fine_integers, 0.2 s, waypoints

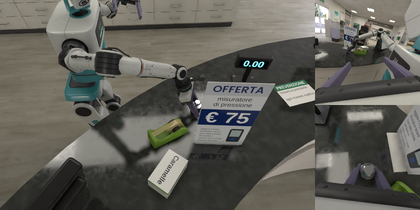R 618 -382 24, 44 -13 -89, -29 -96 0, 48. L 292 111 273, 12 -97 -21, -91 -19 38, 128. Camera 378 -964 836, 4 61 -79, 100 -7 0
61840,-38167,2417,29544,-4308,7198,4779,29200,11074,27289,16250,-9440,9166,12800

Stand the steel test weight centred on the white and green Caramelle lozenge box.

60555,-38675,10305,29516,-4339,7308,3752,29090,11135,27324,16243,-9446,9178,12800
